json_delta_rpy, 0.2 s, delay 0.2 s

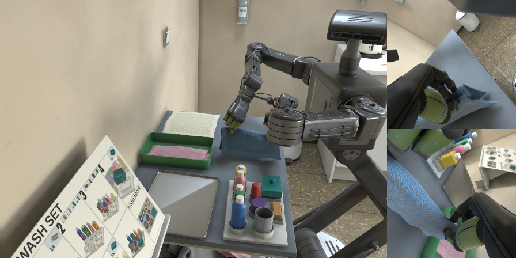R 412 -100 122, 43 -11 -89, 23 97 -1, 0, tips 16 38 123, 17 55 123, 6 45 63, -10 43 56, -22 42 51. L 243 -54 119, 19 -6 -98, 23 97 -2, 0, tips 17 -38 121, 23 -62 124, 5 -40 122, -10 -43 56, -22 -42 51. Base. Camera 639 1171 818, -5 -88 -47, -100 5 1

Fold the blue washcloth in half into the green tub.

{}
